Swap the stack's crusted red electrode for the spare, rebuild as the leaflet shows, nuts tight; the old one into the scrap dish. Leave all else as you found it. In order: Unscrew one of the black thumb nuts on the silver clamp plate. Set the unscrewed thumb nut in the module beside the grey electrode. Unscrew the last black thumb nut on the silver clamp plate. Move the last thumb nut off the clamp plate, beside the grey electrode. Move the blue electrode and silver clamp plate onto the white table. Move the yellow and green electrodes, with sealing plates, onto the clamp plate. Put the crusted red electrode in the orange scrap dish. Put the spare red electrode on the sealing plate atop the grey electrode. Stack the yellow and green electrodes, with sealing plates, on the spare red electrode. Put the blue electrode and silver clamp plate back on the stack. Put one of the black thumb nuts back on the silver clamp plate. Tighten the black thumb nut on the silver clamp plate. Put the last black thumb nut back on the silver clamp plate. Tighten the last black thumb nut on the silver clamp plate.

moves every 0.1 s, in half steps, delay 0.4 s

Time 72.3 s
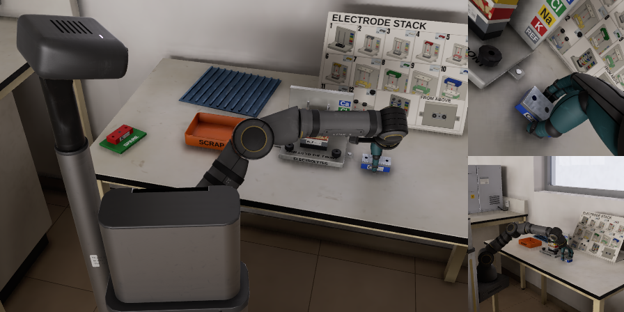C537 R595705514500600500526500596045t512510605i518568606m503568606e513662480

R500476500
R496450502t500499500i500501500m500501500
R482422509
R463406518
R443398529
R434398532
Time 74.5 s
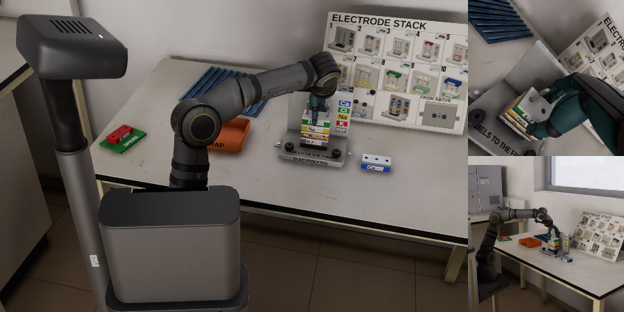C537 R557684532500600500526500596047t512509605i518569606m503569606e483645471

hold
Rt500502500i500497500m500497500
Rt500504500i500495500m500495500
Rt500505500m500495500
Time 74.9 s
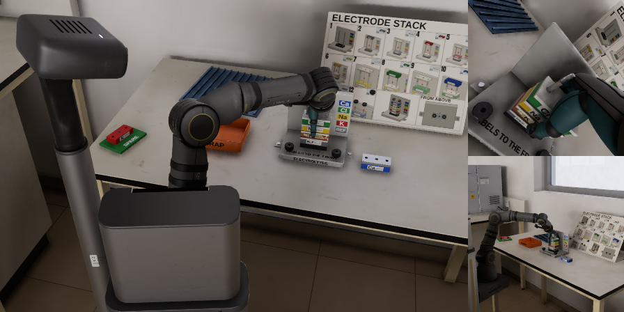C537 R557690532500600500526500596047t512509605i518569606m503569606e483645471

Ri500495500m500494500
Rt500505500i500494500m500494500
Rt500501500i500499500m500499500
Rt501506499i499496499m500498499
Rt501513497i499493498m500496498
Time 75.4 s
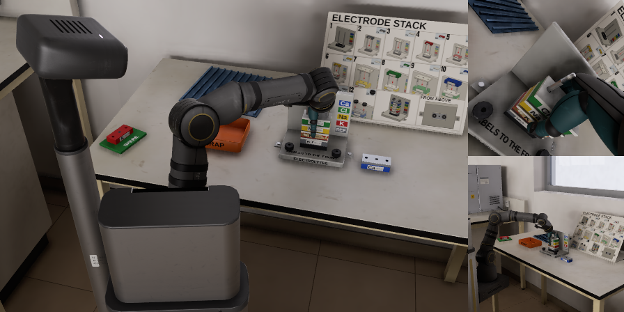C537 R557690532500600500526500596039t512513605i518565606m503565606e483645471

Rt502517496i499489497m501494498
Rt501516497
Rt501517497i500488498m500493498
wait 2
R501482503
R501462503
R500446500
R500440500
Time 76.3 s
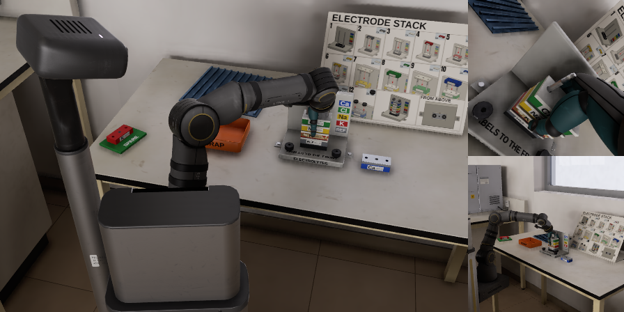C537 R557690532500600500526500596035t512515604i518562605m503563605e483645471

R500440500
R499440502
R500440500
R500440500
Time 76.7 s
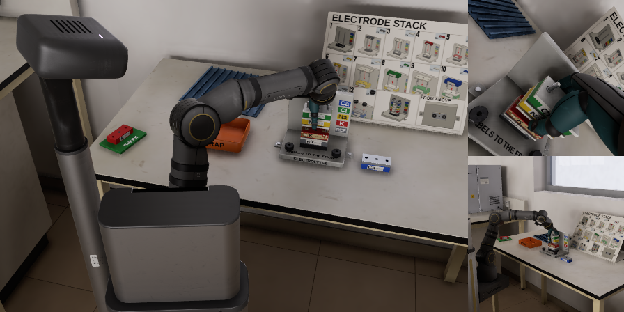C537 R557682532500600500527500596035t512514604i518562605m503562605e483645471

R504440498
R513442495
R539454483
R569474467
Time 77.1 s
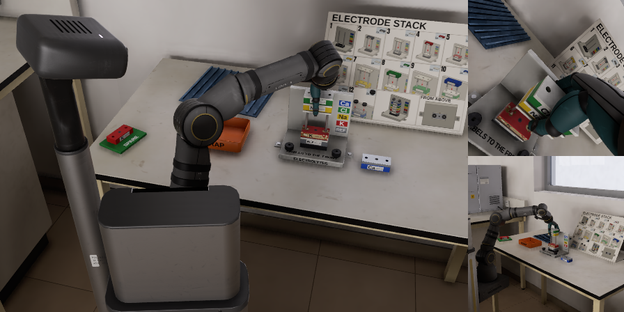C537 R557672532500600500526500596035t512514604i518562605m503562605e485646472

R596496457
R605516451
R598548454
R585576459e545528505
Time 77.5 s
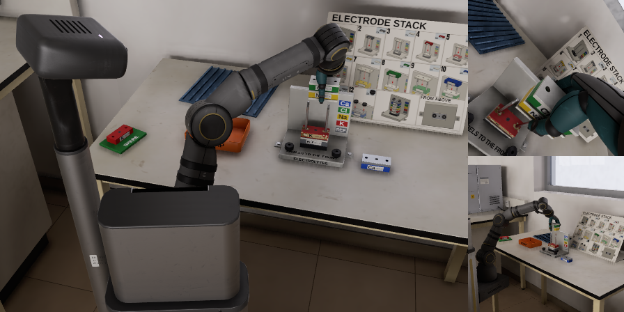C537 R563663529500600500527500596035t512514604i518562605m503562605e493649476

R572596467e526522511
R565604470e521522512
R555600473
R549590475
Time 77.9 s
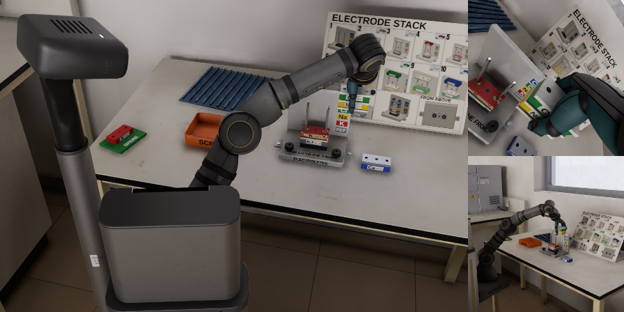C537 R580670521499600500526500597035t512514604i518562605m503562605e508656476

R539570483
R529550486
R516528491
hold
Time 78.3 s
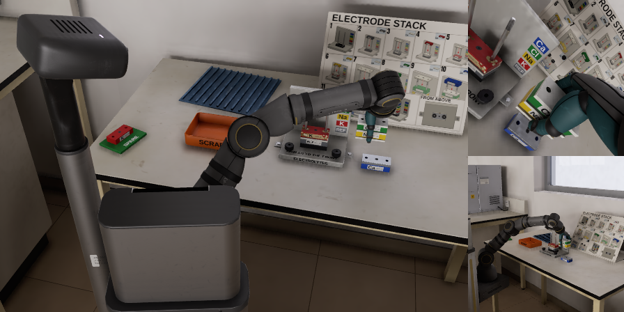C537 R591688516500600500526500596035t512514604i518562605m503562605e512660478

hold
hold
hold
hold
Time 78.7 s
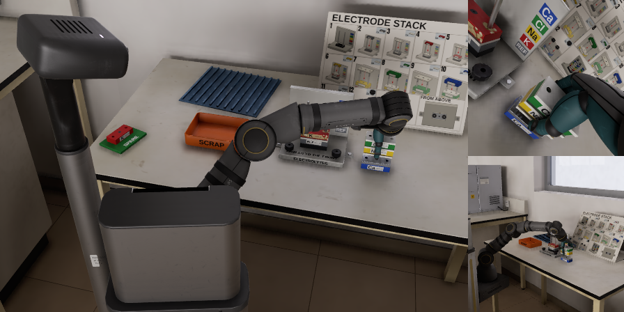C537 R595696514500600500526500596035t512514604i518562605m503562605e514662478

R499510502
R499524502502498501500
R499530502
R500526500t500513497i500492498m501496499
Rt500504500i500497500m500499500
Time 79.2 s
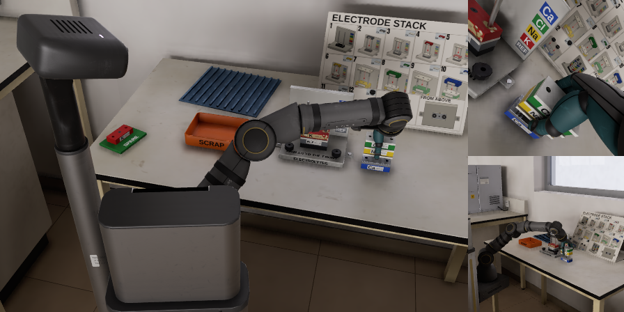C537 R595696514500600500526500596035t512514604i518562605m503562605e514662478

R499506502t500499500i500501500m500501500
Rt500499500
Rt500499500i500502500m500502500
Rt500498500i500503500m500503500
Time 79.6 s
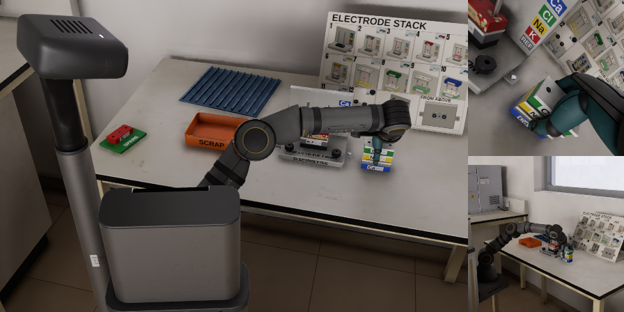C537 R595701514499600501526500597036t512514604i518562605m503563605e514662479

Rt501495500i500507500m500506500
Ri500506500
Rt501498500i500504500
hold
Rt500501500
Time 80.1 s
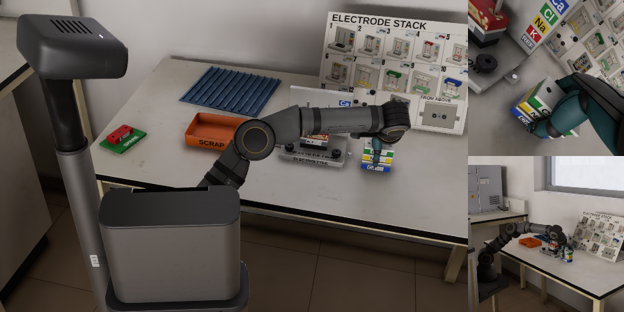C537 R594701514499600501526500597043t512511605i518566606m503566605e514662479

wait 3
R500474500
R499448502
R495414504
R485396507t500502500i500498500m500498500
R461394517t500505500
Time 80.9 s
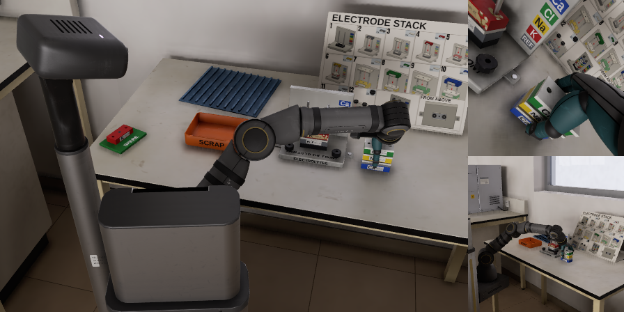C537 R594701514499600501526500597048t513509605i518570606m503570605e514662479

R435404530t500501500e462472503
R415412541500500500500e442464511
R409418544t500499500e435464509
R403426545e432464504
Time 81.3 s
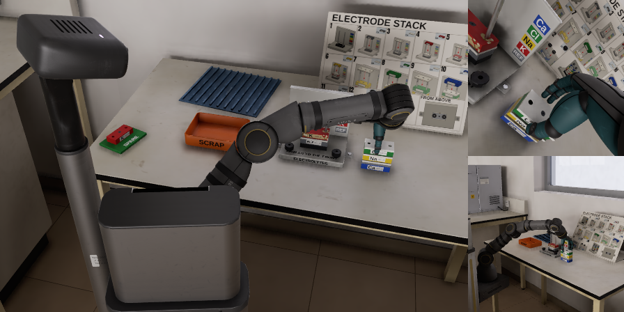C537 R593686515499600501526500597047t513510605i518569606m503569605e515661475

R398440549500500500500e425464499
R393464552e411462494
R395492549e408464485
R424532535
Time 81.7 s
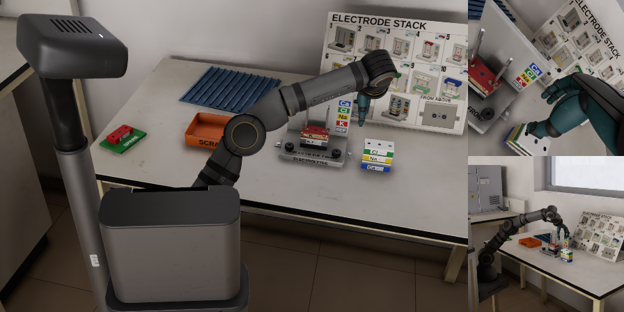C537 R578670522500600500526500597044t513511605i518568606m503568605e504654477

R457566519
R484590509
R495596504
R499592502
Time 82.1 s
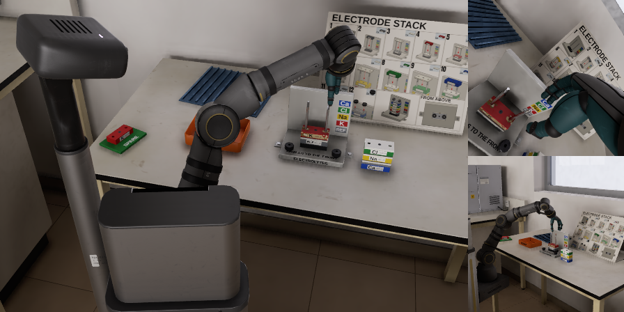C537 R560665531500600501526499597045t513511605i518568606m503568605e489648475

R500582500
R500564500
R500544500498500499500
R499524502
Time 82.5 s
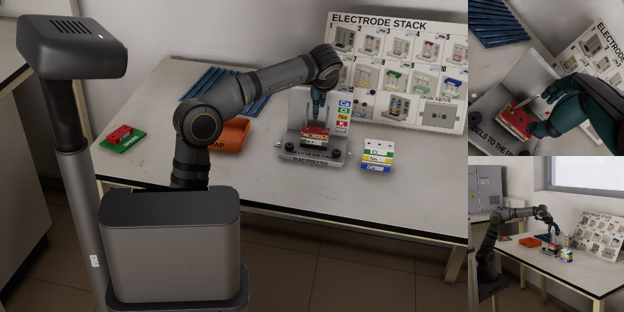C537 R557680532500600501526500597045t513511605i518568606m503568605e484645471

hold
hold
Rt500503500i500497500m500497500
Rt500505500i500495500m500495500
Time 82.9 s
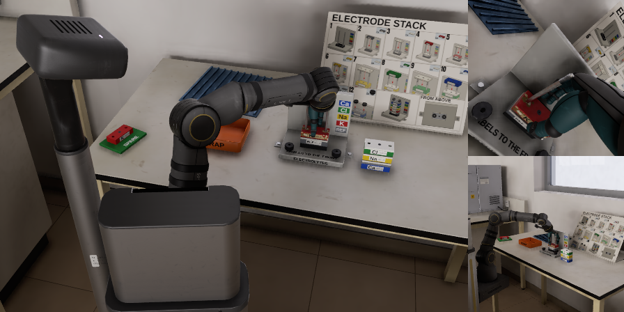C537 R557691532500600500526500597045t513511605i518568606m503568605e483645471

Ri500495500m500495500
Rt500505500i500494500m500495500
Rt500504500i500494500m500495500
R500500500t500504500i500494500m500495500
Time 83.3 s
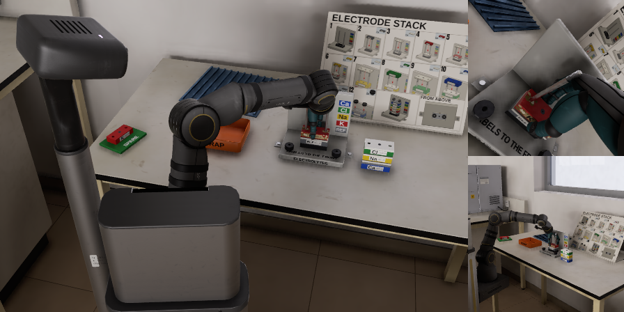C537 R557692532500600500526500597040t513513605i518566606m503566605e483645471

Rt500499500i500499500m500495500
Rt500505499i500496499m500499499
Rt501511498i499493498m500498499
Rt501518496i499489497m501496498
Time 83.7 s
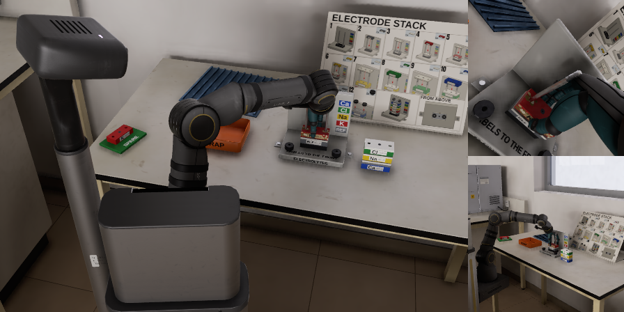C537 R557692532500600500526500597031t513516605i518560606m503560606e483645471

Ri499489497m501495498
Rt501517496i500488497m500494498
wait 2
R502478501
R502456501e500502507
R500438500
R499434502
R500432500
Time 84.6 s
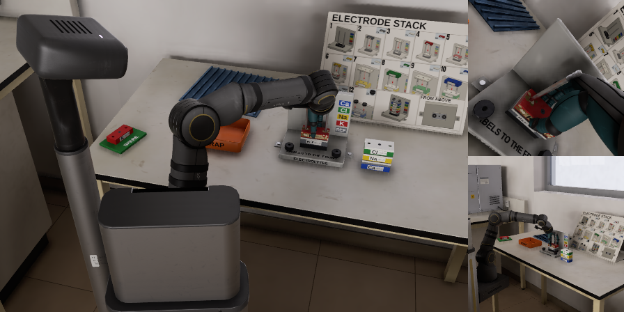C537 R557692532500600500526500597029t513518604i518559605m503560605e483645471

R500432500
R500430500
R499430502
R487434505
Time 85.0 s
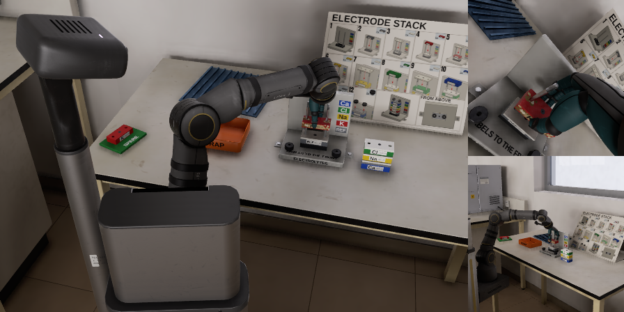C537 R557681532500600500526500597029t513518604i518559605m503559605e484645472

R470444508500496500500
R441460515500482500500
R415478521500468500500
R395500525500460500500e465482459
